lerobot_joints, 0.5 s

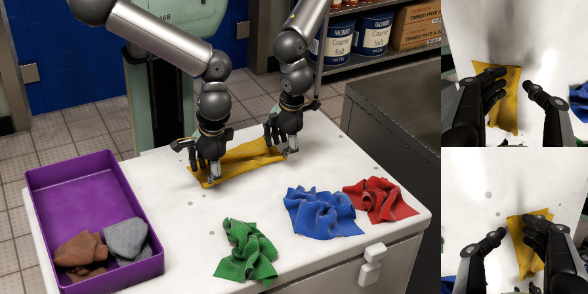R joints 112 14 -128 90 -62 33 -17, 520 -105 907, -21 0 -98, -98 1 21, 28, tips 0 -24 145, 23 22 146, 0 22 147, -23 22 146. L joints 112 17 -127 93 -64 30 -17, 509 116 906, -21 2 -98, 98 0 -21, 28, tips 0 24 145, 23 -22 146, 0 -22 146, -23 -22 147. Torso joints 715. Base. Camera 1491 -527 1780, -72 34 -60, 43 90 0
{"right_j1.pos": 111.7, "right_j2.pos": 14.4, "right_j3.pos": -128.0, "right_j4.pos": 90.0, "right_j5.pos": -61.6, "right_j6.pos": 32.5, "right_j7.pos": -16.5, "right_grip.pos": 22, "right_thumb_x.pos": 0.0, "right_thumb_y.pos": -23.9, "right_thumb_z.pos": 144.9, "right_index_x.pos": 23.0, "right_index_y.pos": 21.8, "right_index_z.pos": 146.3, "right_middle_x.pos": 0.0, "right_middle_y.pos": 21.7, "right_middle_z.pos": 146.7, "right_ring_x.pos": -23.0, "right_ring_y.pos": 21.9, "right_ring_z.pos": 146.4, "left_j1.pos": 111.5, "left_j2.pos": 16.6, "left_j3.pos": -126.6, "left_j4.pos": 93.1, "left_j5.pos": -63.5, "left_j6.pos": 30.0, "left_j7.pos": -17.3, "left_grip.pos": 22, "left_thumb_x.pos": 0.0, "left_thumb_y.pos": 23.5, "left_thumb_z.pos": 144.6, "left_index_x.pos": 23.0, "left_index_y.pos": -21.8, "left_index_z.pos": 146.4, "left_middle_x.pos": 0.0, "left_middle_y.pos": -22.0, "left_middle_z.pos": 146.5, "left_ring_x.pos": -23.0, "left_ring_y.pos": -21.8, "left_ring_z.pos": 146.8, "t1.pos": 714.9, "forward.pos": 0.0, "left.pos": 0.0, "turn_left.pos": 0.0}

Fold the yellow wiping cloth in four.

{"right_j1.pos": 108.8, "right_j2.pos": 13.6, "right_j3.pos": -128.4, "right_j4.pos": 89.0, "right_j5.pos": -60.2, "right_j6.pos": 30.2, "right_j7.pos": -16.1, "right_grip.pos": 22, "right_thumb_x.pos": 0.0, "right_thumb_y.pos": -23.7, "right_thumb_z.pos": 145.0, "right_index_x.pos": 23.0, "right_index_y.pos": 22.5, "right_index_z.pos": 146.9, "right_middle_x.pos": 0.0, "right_middle_y.pos": 21.6, "right_middle_z.pos": 146.7, "right_ring_x.pos": -23.0, "right_ring_y.pos": 22.5, "right_ring_z.pos": 146.9, "left_j1.pos": 109.3, "left_j2.pos": 15.5, "left_j3.pos": -128.2, "left_j4.pos": 92.4, "left_j5.pos": -61.0, "left_j6.pos": 28.3, "left_j7.pos": -16.5, "left_grip.pos": 22, "left_thumb_x.pos": 0.0, "left_thumb_y.pos": 23.4, "left_thumb_z.pos": 144.7, "left_index_x.pos": 23.0, "left_index_y.pos": -22.6, "left_index_z.pos": 146.5, "left_middle_x.pos": 0.0, "left_middle_y.pos": -22.8, "left_middle_z.pos": 146.6, "left_ring_x.pos": -23.0, "left_ring_y.pos": -21.9, "left_ring_z.pos": 146.0, "t1.pos": 715.2, "forward.pos": 0.1, "left.pos": 0.0, "turn_left.pos": 0.0}
